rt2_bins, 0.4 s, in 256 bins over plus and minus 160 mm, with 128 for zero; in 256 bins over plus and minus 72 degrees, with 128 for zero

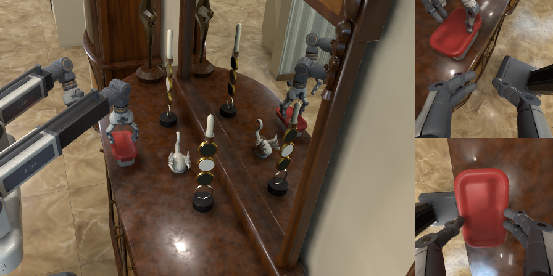R 548 254 89, 1 0 -100, 100 -1 1, 69, tips 0 -43 146, 12 43 147, -12 42 147. L 409 369 112, 21 -53 -82, -92 -39 2, 28, tips 0 23 146, 12 -22 147, -12 -21 146. Camera 317 -1213 1309, 29 72 -63, 94 -32 7

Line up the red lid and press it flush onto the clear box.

0 128 128 132 128 128 128 117 128 128 128 128 128 128 128 128 128 128 128 128 128 128 128 199 128 128 128 128 128 128 128 128 128
